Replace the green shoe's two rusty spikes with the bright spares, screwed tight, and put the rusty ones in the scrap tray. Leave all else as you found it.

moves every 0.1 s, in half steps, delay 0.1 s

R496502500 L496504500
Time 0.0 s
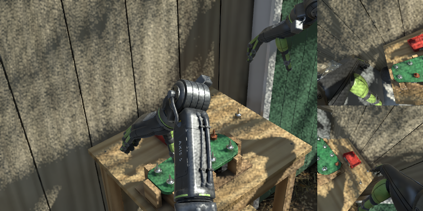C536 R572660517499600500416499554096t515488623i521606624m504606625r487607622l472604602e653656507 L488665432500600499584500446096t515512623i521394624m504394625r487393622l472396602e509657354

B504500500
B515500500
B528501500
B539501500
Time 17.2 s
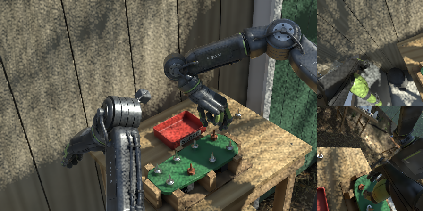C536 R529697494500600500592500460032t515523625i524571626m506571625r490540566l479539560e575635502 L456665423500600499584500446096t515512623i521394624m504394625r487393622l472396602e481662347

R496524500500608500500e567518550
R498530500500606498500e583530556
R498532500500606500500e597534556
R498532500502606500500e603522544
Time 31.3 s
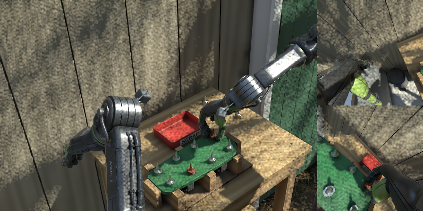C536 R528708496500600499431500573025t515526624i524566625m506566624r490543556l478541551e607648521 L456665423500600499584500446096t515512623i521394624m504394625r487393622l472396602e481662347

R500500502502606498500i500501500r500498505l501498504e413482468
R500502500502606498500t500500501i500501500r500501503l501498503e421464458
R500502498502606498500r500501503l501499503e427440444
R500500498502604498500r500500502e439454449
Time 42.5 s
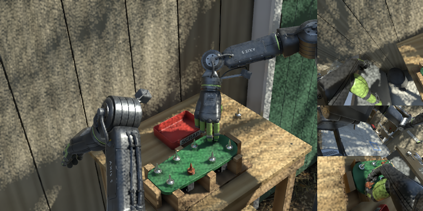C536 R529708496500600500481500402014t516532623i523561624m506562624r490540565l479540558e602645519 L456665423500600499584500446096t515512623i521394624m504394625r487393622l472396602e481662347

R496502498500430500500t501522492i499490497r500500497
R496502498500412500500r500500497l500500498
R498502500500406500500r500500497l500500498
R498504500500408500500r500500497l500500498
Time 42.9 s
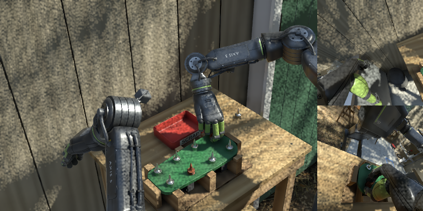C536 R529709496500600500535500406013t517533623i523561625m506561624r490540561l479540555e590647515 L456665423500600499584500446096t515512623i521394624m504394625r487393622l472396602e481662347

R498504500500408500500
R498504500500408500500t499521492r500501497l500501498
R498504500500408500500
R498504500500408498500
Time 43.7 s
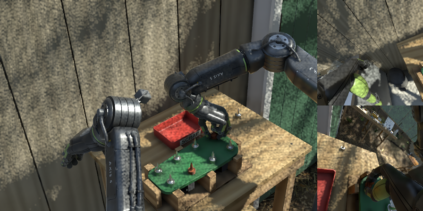C536 R529709496500600500598500518013t516532623i523560625m505561624r490542557l478541551e573646506 L456665423500600499584500446096t515512623i521394624m504394625r487393622l472396602e481662347

R496504502500408500500
R496504502500410500500
R498502502500412500500
R498504502498410500500
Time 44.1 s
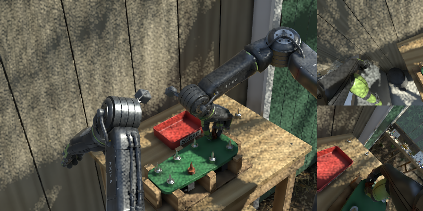C536 R529708496500600500563500577013t516532623i523560625m505561624r490542556l478542551e576643507 L456665423500600499584500446096t515512623i521394624m504394625r487393622l472396602e481662347

R498504502498410500500
R496504502500410500500
R496504504500410500500
R496504504498410500500
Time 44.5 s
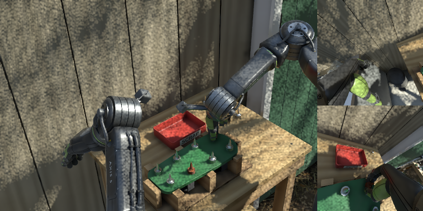C536 R529708496500600500499500600013t516532623i523560624m505561624r489542556l478542551e586641512 L456665423500600499584500446096t515512623i521394624m504394625r487393622l472396602e481662347

R496504502498408500500
R496504502498408502500t499523492i499492497
R496504502498410502500
R496504500498420500500
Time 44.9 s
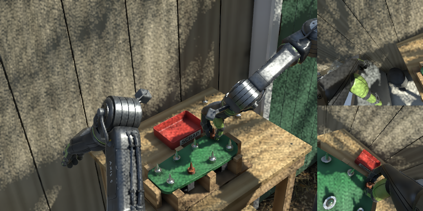C536 R529708496501600500442500581013t515532624i523559624m505560624r489542556l478542551e603644519 L456665423500600499584500446096t515512623i521394624m504394625r487393622l472396602e481662347

R494504502498438500500
R494504502498462502500
R494502502498484502500
hold
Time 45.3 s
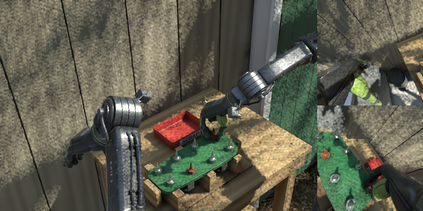C536 R529708496500600501410500544013t514532624i524559624m506561624r489542556l478542551e616648521 L456665423500600499584500446096t515512623i521394624m504394625r487393622l472396602e481662347

hold
R494500502
R494494502
R494490502
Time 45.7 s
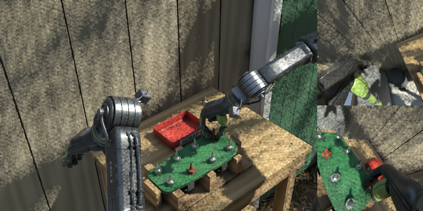C536 R529708495500600500410500543013t514532624i524559624m506561624r489542556l478542551e616649521 L456665423500600499584500446096t515512623i521394624m504394625r487393622l472396602e481662347

R494492502
R496498502
Rt503521492i498492497m500488495
Rt503514495i499496498m500490496r500501499
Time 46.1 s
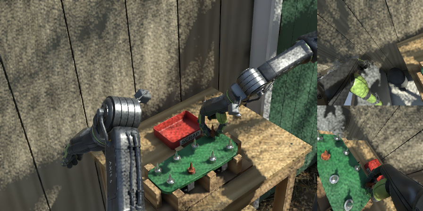C536 R528706496500600500410500544013t513533623i524559624m506563625r489542556l478542551e617648521 L456665423500600499584500446096t515512623i521394624m504394625r487393622l472396602e481662347

Rt503513495
R496498498500502500500
R498482498500512500500
R494464504500526500500
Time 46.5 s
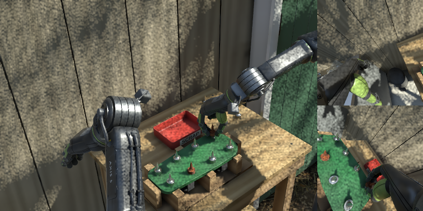C536 R528705496500600500411500546013t514533623i524560624m506563625r490543556l478542551e617648521 L456665423500600499584500446096t515512623i521394624m504394625r487393622l472396602e481662347

R479460530500542498500e478466489
R465470555500554498500
R456496573502560500500
R452526579502562500500t502516495i498494499m500490496
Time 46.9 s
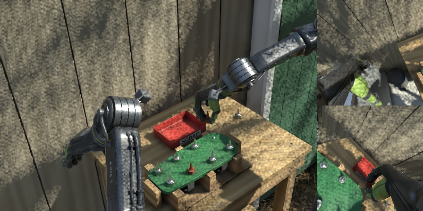C536 R524698504500600499431500573013t515533623i524560624m506563625r490543556l478542551e611642519 L456665423500600499584500446096t515512623i521394624m504394625r487393622l472396602e481662347

R452546581500562498500t502519494i498492498m500488495
R454552577502562498500t502521492i498491497m500487494
R458554567502556500500
R465552555502548500500
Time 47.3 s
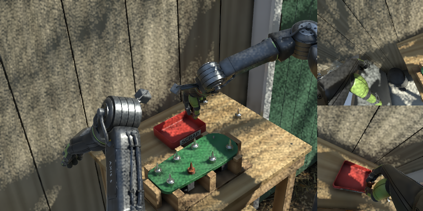C536 R514707521501600499472501596013t515533623i523560624m507563625r490543556l478542551e595644517 L456665423500600499584500446096t515512623i521394624m504394625r487393622l472396602e481662347

R477542539502536500500
R485530522502522500500
R494516508t502517494i499493498m499489495
Rt501513496i499495499m499491496
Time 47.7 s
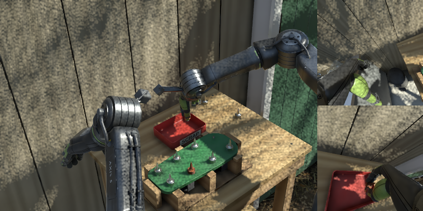C536 R510714529500600500495500600013t515533623i523559624m507563625r490543556l478542551e585649514 L456665423500600499584500446096t515512623i521394624m504394625r487393622l472396602e481662347

hold
Rt501513496i499495498m500490496
R496506500
R496516500
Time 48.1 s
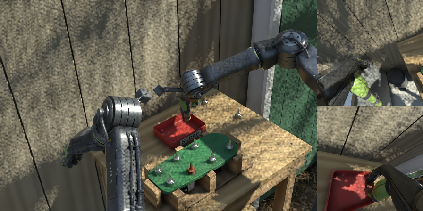C536 R510714529500600500495500600013t515532624i523560625m506562625r490543556l478542551e585649514 L456665423500600499584500446096t515512623i521394624m504394625r487393622l472396602e481662347

R496530500500502500500
R498544500
R498550500500500500500
R498542498
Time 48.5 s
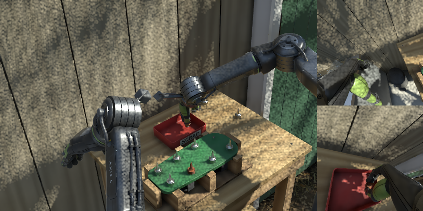C536 R510720529500600500496500600014t515532624i523559624m507562625r490543556l478542551e584652514 L456665423500600499584500446096t515512623i521394624m504394625r487393622l472396602e481662347

R496526500
hold
R498504500
Rt502514495m499491496
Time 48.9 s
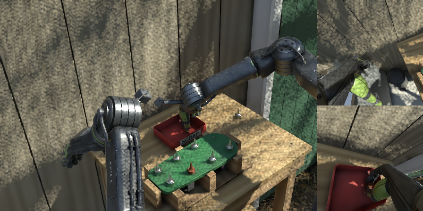C536 R510726529500600500495500600013t515532624i523559624m507562625r490543556l478542551e583655514 L456665423500600499584500446096t515512623i521394624m504394625r487393622l472396602e481662347

Rt502516495m499490496
Rt501513496m500492497
Rt500504499i500498500m500497499
Rt500499500i500501500m500501500
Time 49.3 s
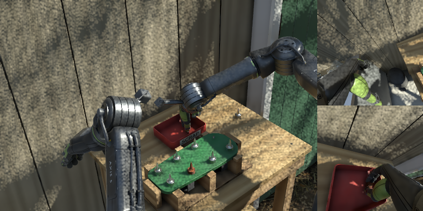C536 R510726529500600500495500600013t515533623i523560624m506562625r490543556l478542551e583655514 L456665423500600499584500446096t515512623i521394624m504394625r487393622l472396602e481662347

Rt500496500i500503500m500503500
Rt500495500i500505500m500505500
Rt500490500i500512500m500510500r500498504l500499504
Rt500489500i500513500m500511500l500499503
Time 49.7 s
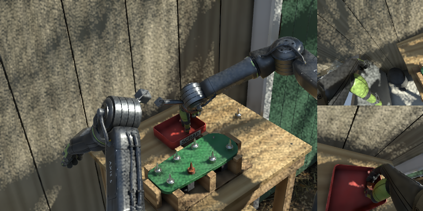C536 R510726529500600500495500600021t515528624i523563624m506566625r490543556l478541551e583655514 L456665423500600499584500446096t515512623i521394624m504394625r487393622l472396602e481662347

Rt500489500i500513500m500509500r500498507l501498506
Rt500496501i500508501m500506501r500500504l501499503
Rt500501501i500505501r500500502
Rm500501501r500500502l500500502
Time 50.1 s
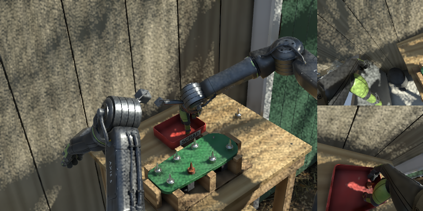C536 R510725529500600500495500600044t515518624i523577625m506576625r490541562l478539556e583655514 L456665423500600499584500446096t515512623i521394624m504394625r487393622l472396602e481662347

Rt500504500m500501500r500499504l500500503
Rt501514497i500494499m500494498r500499502l501500501
Rt502523494i500489498m500489497r500500497l501501498
Rt502524493i499486498m500487497r500500497
R496500498t499490502i500500501m500502502r500500502l500500502
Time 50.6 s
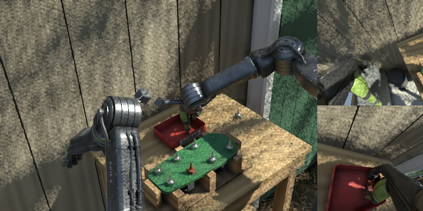C536 R510726529500600500495500600026t516531622i523573624m506571624r490540564l479540558e583655514 L456665423500600499584500446096t515512623i521394624m504394625r487393622l472396602e481662347

R496494498500498500500t498481504i501505502r500500502l500499503e506484500
R496478500500490500500t498478504m500505502r500500502e516480504
R502464502500482500500t499492501m500502500r500500501e532478511
R526454509500470500500t500499500
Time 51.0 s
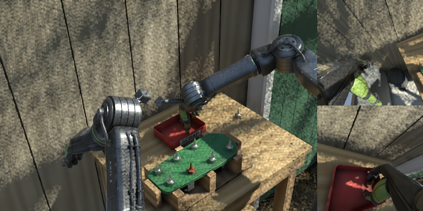C536 R510723529500600500492500600037t515521624i524573626m506573626r490540565l478539559e584653514 L456665423500600499584500446096t515512623i521394624m504394625r487393622l472396602e481662347

R552452515500460500500t500503500m500499500
R572466522500456500500
R579482526498454500500
R583494528498454500500
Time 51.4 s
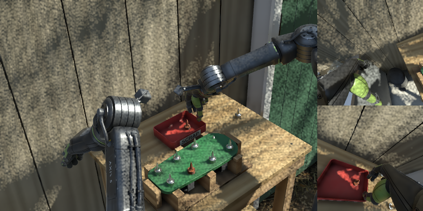C536 R520713532500600501465499594038t515520625i524573626m506573626r490540566l478539559e603648520 L456665423500600499584500446096t515512623i521394624m504394625r487393622l472396602e481662347

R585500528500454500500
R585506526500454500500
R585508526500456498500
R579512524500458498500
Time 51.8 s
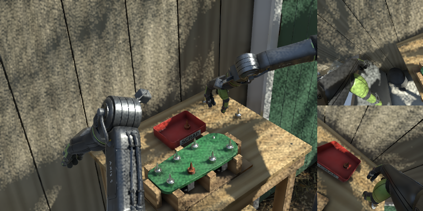C536 R540712538499600500435499576037t515521625i524573626m506573626r490540566l478539559e631654522 L456665423500600499584500446096t515512623i521394624m504394625r487393622l472396602e481662347

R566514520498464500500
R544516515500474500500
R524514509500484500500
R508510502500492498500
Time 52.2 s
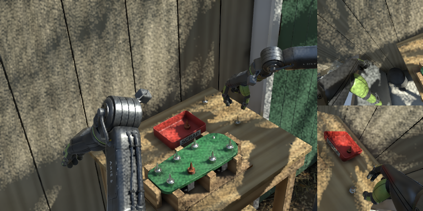C536 R555715543499600500417499556037t515521625i524573626m506573626r490540566l478539559e650663517 L456665423500600499584500446096t515512623i521394624m504394625r487393622l472396602e481662347

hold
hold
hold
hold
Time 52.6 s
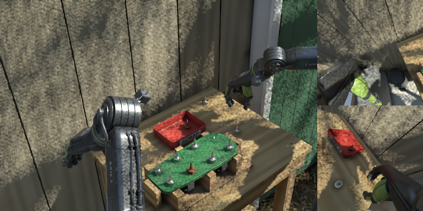C536 R556716543500600500415500553037t515521625i524573626m506573626r490540566l478539559e651663517 L456665423500600499584500446096t515512623i521394624m504394625r487393622l472396602e481662347

R494500484
R491496466
R485494444
R482496426
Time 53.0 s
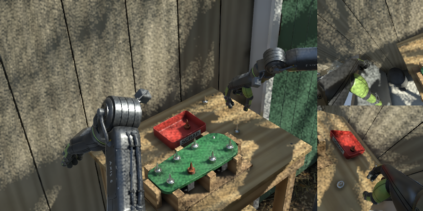C536 R555715540500600500415500553037t515521625i524573626m506573626r490540566l478539559e651663517 L456665423500600499584500446096t515512623i521394624m504394625r487393622l472396602e481662347

R482500426
R485502436
R489508456
R493512474
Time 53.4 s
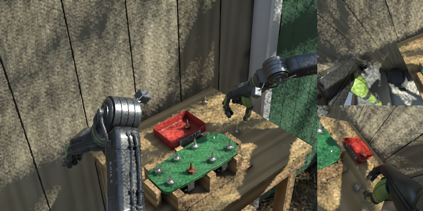C536 R552714525500600500416500554037t515521625i524573626m506573626r490540566l478539559e649662518 L456665423500600499584500446096t515512623i521394624m504394625r487393622l472396602e481662347

R496510488
hold
hold
R496504500
R496508500
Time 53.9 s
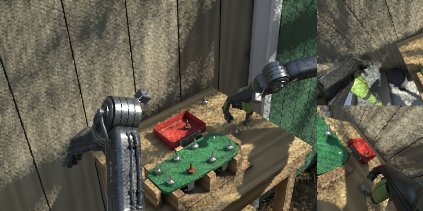C536 R552716521500600500415500553037t515521625i524573626m506573626r490540566l478539559e648662518 L456665423500600499584500446096t515512623i521394624m504394625r487393622l472396602e481662347

R496512500
R496512500e506496496
R496512498
R496512498
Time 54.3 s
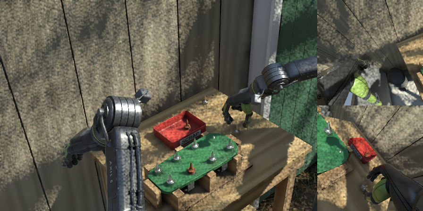C536 R552718521500600500415500553037t515521625i524573626m506573626r490540566l478539559e647661518 L456665423500600499584500446096t515512623i521394624m504394625r487393622l472396602e481662347

R496514498
R496514500
R496514500
R498512498
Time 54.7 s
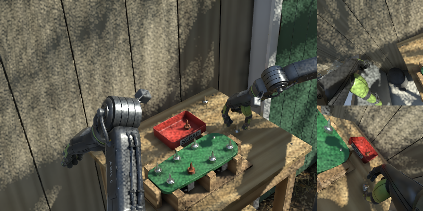C536 R551720521500600500415500553037t515521625i524573626m506573626r490540566l478539559e647661518 L456665423500600499584500446096t515512623i521394624m504394625r487393622l472396602e481662347

R498512498
R498514500
R496514500
R496514500
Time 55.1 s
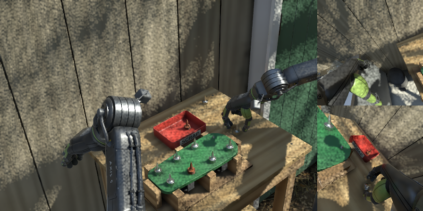C536 R552722521500600500415500553037t515521625i524573626m506573626r490540566l478539559e646662518 L456665423500600499584500446096t515512623i521394624m504394625r487393622l472396602e481662347

R498512500
R498512498
R498514498
R496514500
